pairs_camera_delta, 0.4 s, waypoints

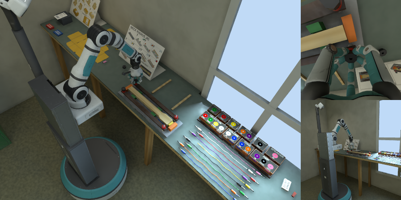R -115 -152 1852, -4 62 78, 45 -69 57, 27, tips 0 -22 145, 20 -7 145, 13 18 145, -12 17 145, -20 -7 146. Base. Camera 1446, 3 -62 -78

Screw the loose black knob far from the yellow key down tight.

position x=-1 y=-1 z=-1 rotation rx=-1.4 ry=+29.8 rz=+37.5 grip=-14 thumb thumb_x=+0 thumb_y=+13 thumb_z=-7 index index_x=-20 index_y=+7 index_z=-12 middle middle_x=-12 middle_y=-16 middle_z=-12 ring ring_x=+10 ring_y=-16 ring_z=-10 little little_x=+21 little_y=+7 little_z=-13 | base forward=+0 left=+0 turn_left=+0.0
